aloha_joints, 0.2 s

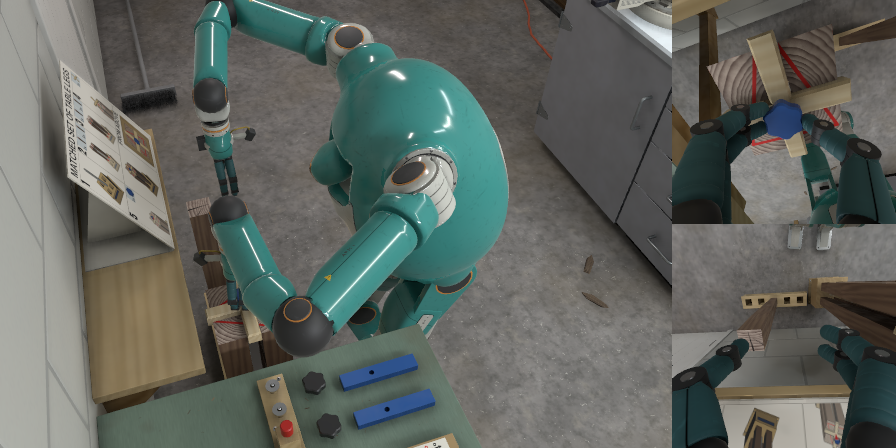R joints 98 66 -78 126 94 -83 -13, 375 -155 935, 0 -2 -100, -7 100 -2, 75, tips 0 -47 145, 12 46 147, -12 45 147. L joints 82 60 -69 123 -98 87 -25, 384 147 878, 0 0 -100, -26 -96 0, 34, tips 0 27 145, 12 -24 146, -12 -24 146. Torso joints 456. Base. Camera 389 1019 1966, -16 -67 -72, -97 24 -1
[1.433, 1.052, -1.196, 2.149, -1.704, 1.518, -0.434, 0.27, 0.000, 0.027, 0.145, 0.012, -0.024, 0.146, -0.012, -0.024, 0.146, 1.712, 1.153, -1.353, 2.206, 1.633, -1.451, -0.221, 0.59, 0.000, -0.047, 0.145, 0.012, 0.046, 0.147, -0.012, 0.045, 0.147, 0.456, 0.000, 0.000, 0.000]

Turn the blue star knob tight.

[1.450, 1.061, -1.218, 2.161, -1.706, 1.503, -0.911, 0.15, 0.000, 0.008, 0.139, 0.012, -0.010, 0.142, -0.012, -0.010, 0.142, 1.714, 1.154, -1.353, 2.208, 1.634, -1.451, -0.219, 0.60, 0.000, -0.047, 0.145, 0.012, 0.046, 0.147, -0.012, 0.046, 0.147, 0.456, 0.000, 0.000, 0.000]
